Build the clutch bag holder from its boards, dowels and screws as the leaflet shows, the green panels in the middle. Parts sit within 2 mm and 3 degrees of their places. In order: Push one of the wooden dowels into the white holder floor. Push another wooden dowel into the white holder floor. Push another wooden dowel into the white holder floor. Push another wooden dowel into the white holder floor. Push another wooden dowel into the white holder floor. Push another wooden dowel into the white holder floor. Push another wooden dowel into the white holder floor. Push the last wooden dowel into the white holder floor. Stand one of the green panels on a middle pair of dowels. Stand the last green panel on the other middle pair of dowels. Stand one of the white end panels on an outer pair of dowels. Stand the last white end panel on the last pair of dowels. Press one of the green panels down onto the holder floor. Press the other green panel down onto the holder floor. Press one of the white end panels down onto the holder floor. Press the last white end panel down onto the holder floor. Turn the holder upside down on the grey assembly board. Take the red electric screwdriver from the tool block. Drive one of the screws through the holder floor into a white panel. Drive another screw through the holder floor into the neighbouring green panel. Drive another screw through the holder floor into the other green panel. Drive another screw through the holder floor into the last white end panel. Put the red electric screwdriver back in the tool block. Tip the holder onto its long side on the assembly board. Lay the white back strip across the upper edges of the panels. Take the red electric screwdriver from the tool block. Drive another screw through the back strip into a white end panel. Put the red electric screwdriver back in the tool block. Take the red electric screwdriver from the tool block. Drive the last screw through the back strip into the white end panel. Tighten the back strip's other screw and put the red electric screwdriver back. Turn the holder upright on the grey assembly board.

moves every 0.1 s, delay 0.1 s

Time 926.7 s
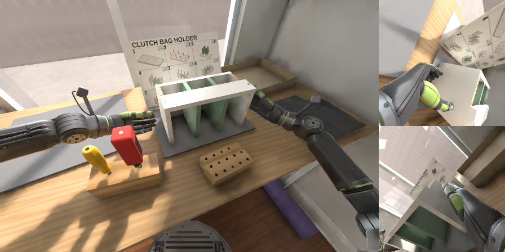C548 R554587356400500502502500600029t556604574i527643597m504653602r482645598l460623585e617601258 L470587345596503528520422441079t515501624i521406625m503406625r488405621l472404607e375553268 E500547

R482500494 L511500508500501500500
R484499493 L511499506
R486499493 L511498505
R486499494 L513498503m501499500
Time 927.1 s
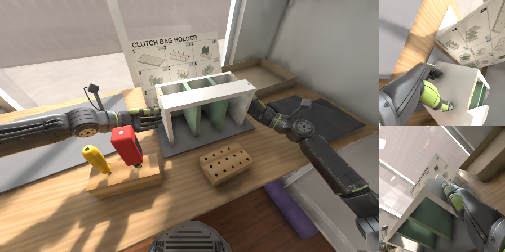C548 R547587354400500505505500600031t556604574i527645595m504655600r482646596l460623585e618601257 L475588348596504527520421441079t515501624i521407625m503407625r488405621l472404607e378554272 E500547

R485499493i500498502m500497504r500498502 L515498503i500499500
R485500493i500496505m501496505 L514498502
R486500493t500499502i501496505r501496505
Rt500498503i501495506m501495507 Lm500498500
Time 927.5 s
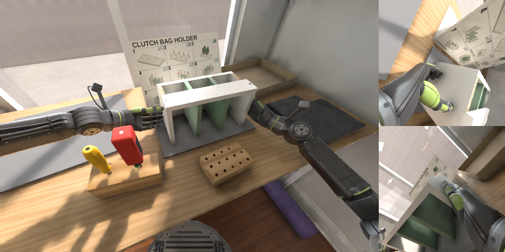C548 R546587354400500509509500600032t555605572i526647592m504658597r482648593l460625583e619601256 L476588349596504529520421442081t515502624i521406625m504407625r488405621l472404607e378555274 E500547

Rm501494507r501495506 L513497500t499498500
R486499493t500498504i501494507m501494508r501494507l500498503e498499505 L513496500500502499500m500498501
R486493493498494500500t501497504r501494507l500497503 L513491499499502498500m500498501
R485486493497493499500t501497504i501494507m501493508r501494507l500498502 L513486499497502498500t500498501m500498501
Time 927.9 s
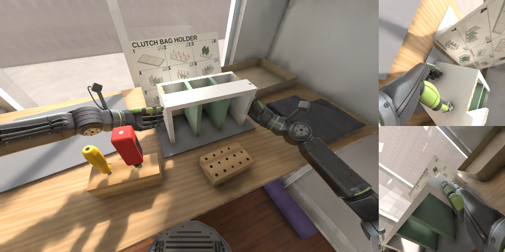C548 R546587354400500510510500600032t555605573i527647592m504657597r482648593l460625583e619600256 L476588350596503529520421442081t515502624i521406625m504406625r488405621l472404607e378555274 E500547

R484482493495492497500i501494508m501493508r501494508l500498502 L513484499495502497500
R483479491492492496500t502497504i502493508r502493508l501496504 L512484498493501496500i501501501m501501501
R482476490489492495500t501497504i502492509m503491510r502492510 L511484497490500495500t503502500i501502501m502502501
R482475490487492494500t502497504i503493508m503490511r503491510 L510484497487500495500m502503501
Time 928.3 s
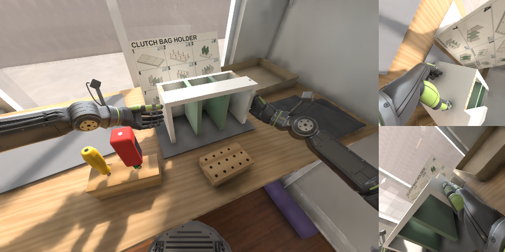C548 R546582354401503510510513599032t553605574i526646594m503657598r481648594l459624583e627584258 L476585348596502528516414452079t513497625i521404625m503402625r488405621l472404607e378551272 E500547

R481474492485492494500i503491510m503489511r503490511l502495506 L510484497485499494500t503502500i500501500m502502501
R480474495485492494500t504497503i503490510m504488512 L510484498485499493500t502495501i500504501m501503501
R480474496485492494500r504491510l502497504 L510486498484499493500t502490501i500507501m501506501e506493510
R479475496484492495500t504497502i504490510r504490510l502496505 L510488498484499493500m501506501
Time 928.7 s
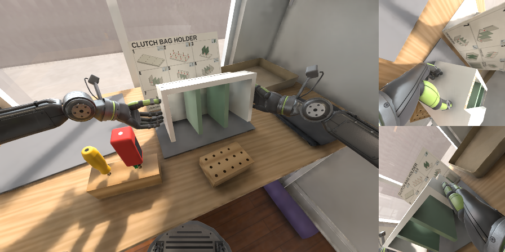C548 R545574355401515507512536592031t554604576i526645595m503655599r481647595l459623585e629571264 L475581347595499530507404474077t514495625i521405626m503400625r488405621l472404607e378550273 E500547

R479477496484491496500m504489511r504490510l502496505 L510490497484499494500t502492500i500506500m500507500
R479479497484491497500t504498501 L510492496483499494500t501496500i500504500
R478480498485491497500i503490510m504489512r503490510 L511494496483499494500t501500500i500502500
R478481498485492497500t503499500m504488512r503489511 L511496496483499494500t500503500i500501500
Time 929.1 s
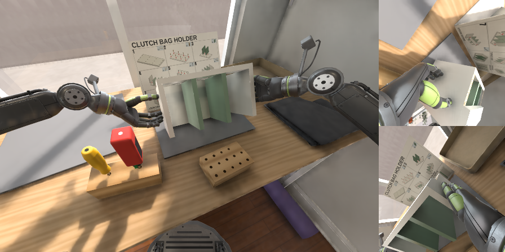C548 R544568356403526501516559579032t556603576i527644596m504655600r482646596l460623586e625566275 L475578346594498533498400500069t516491625i521409626m504404624r488405621l472404607e379550273 E500547

R478483499484492498500 L511496497483499494500t499504500i499500500
R477485499484492499500t503499500i503490511m504487513 L511497496483499494500t499505500i500499500m500502501
R477487500484492499500 L511498496483499494500t499506500
R477489500484493500500t503499499m503487513r503489512l501497504 L511498497483499494500t499507500i500498500
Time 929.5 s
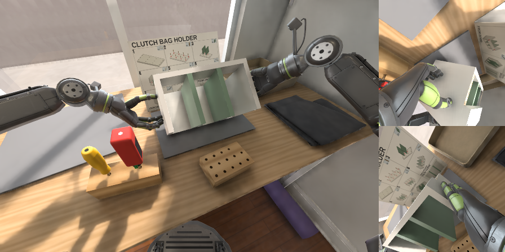C548 R543566358406534494522574564032t557603576i527644596m504655600r482646596l461623585e619562284 L475579344593498536489403523069t516491625i521409626m504404624r488405621l472404607e379551274 E500547

R477492500484494500500t501500500i502489511m503486514r503488512 L511499497483499494500m500502501
R477494501484494500500l500497503 L511500497483499494500t498508500
R478495501484494501500t499501500l501494506e480495517 L511501497484499494500e508500513
R478497501484495502500t498501500m502485515r502487512l500495505e470489522 L511502498485499494500e507498511
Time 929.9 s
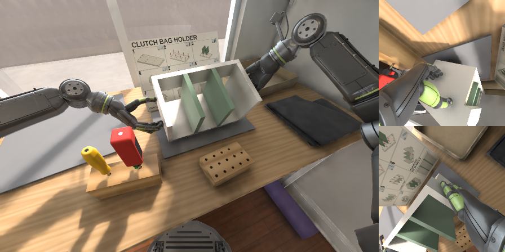C548 R540566362410540482530586541032t559602575i528644596m505655600r483646596l461623586e607554296 L474582342592499539478416550071t517492625i521407626m505405624r488405621l472404607e380553275 E500547

R478498501485495501500l499497503 L512502498486500495500e508503513
R478498500486496502500t500500499i501489510r501487512 L512502499487500495500
R478500499488497503500l499498502 L512502498488500495500
R479499498490497504500t499501500i500489510m501485515r501487513 L512500498490499496500
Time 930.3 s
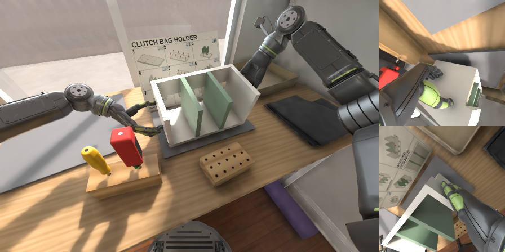C548 R538569365414543472538590522031t557603574i528644596m505655600r483645596l461622586e595549304 L474586341592501540472430566072t518494625i521407626m505407624r488405621l472404607e381555277 E500547

R481497496492497505500i500489511l498498502 L513498499493500497500
R482496495494498506500 L513497500496500498500
R483499494m501485515 L513499501
R483502494i499488512m501485515r501486514 L513503501500500499500
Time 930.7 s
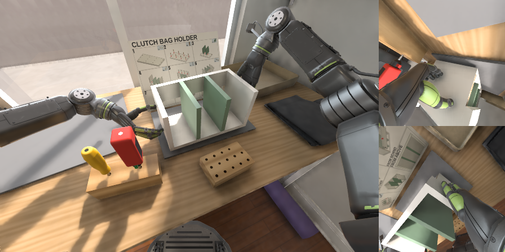C548 R537571366416543467541590514031t556604574i528644595m505655600r483646596l461623585e590548306 L474588340591503541469438572072t518494625i521407626m506407624r488405621l472404607e381557277 E500547

R484502494r500486514 L513503502
R484501493i499487512r500485514l498497502 L512502502
R483498493i499487512m500484515r500486513 L511500502
Rt499500500r500486513 Lm500497502
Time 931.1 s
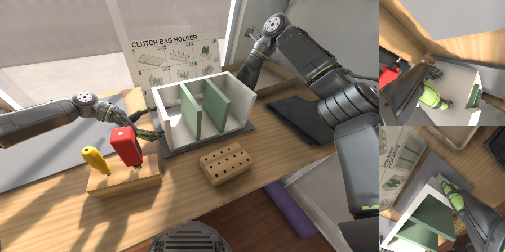C548 R537574366416544467541590515031t556604574i528644596m505655601r483646597l461623585e591550306 L474590340592502540470438573073t514497625i520408626m504409623r488405621l472404607e381558278 E500547

R482494493i499487512m500484514r500486513l499497503
Rm500483515
Rt499500501i499487513r500486513
R482495493t501500501m500483515
R483496493 L509498502
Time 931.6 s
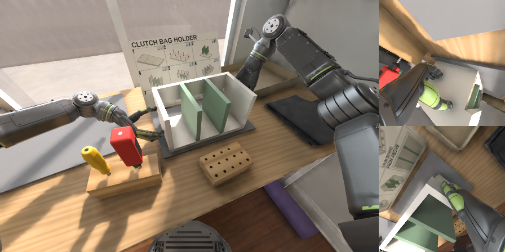C548 R537575366416544467541590516030t555604574i527643597m505654601r483645597l460622586e591550306 L474591340592503539470439573074t514498625i520408626m504410624r488405621l472404607e382558278 E500547

R490494496r500486513 L505497501
R498491499i498488511 L499496498
R505491498502499509500i498489510m500484514l500501500 L492493495502499499500
R510492496507500509500i498491508m500489509r500490509l501502498 L487490493504499500500
